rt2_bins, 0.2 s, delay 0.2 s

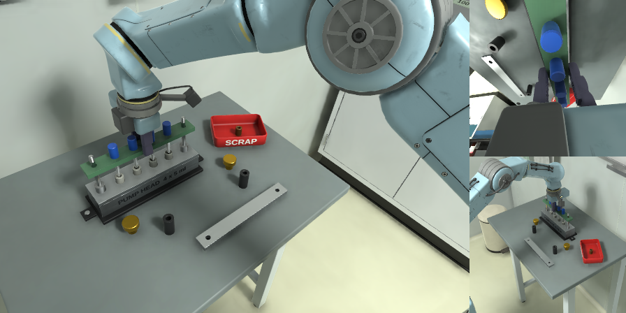R 711 143 115, 0 0 -100, 100 0 0, 29. Camera 297 335 527, 50 -52 -69, -65 -75 8

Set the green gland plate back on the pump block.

0 128 128 118 128 128 128 255
